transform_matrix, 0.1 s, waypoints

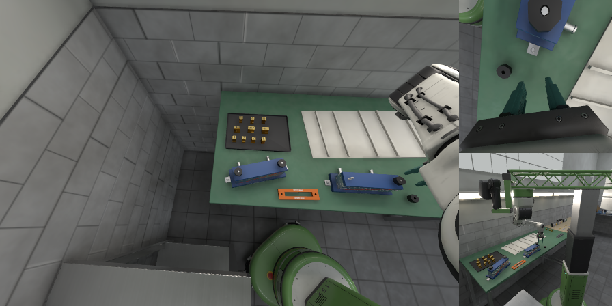R 180 -511 907, 0 0 -100, 98 -19 0, 40. Base. Head -37 66. Camera 490 159 1491, 33 -25 -91, -60 -80 0
matrix: 0.185 0.983 -0.003 0.180 0.983 -0.185 0.000 -0.511 0.000 -0.003 -1.000 0.907; gripper: 0.040
base: 0.000 0.000 0.000
head: -0.648 1.149

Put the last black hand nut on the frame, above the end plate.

matrix: 0.185 0.983 -0.003 0.126 0.983 -0.185 0.003 -0.471 0.003 -0.003 -1.000 0.909; gripper: 0.052
head: -0.651 1.144
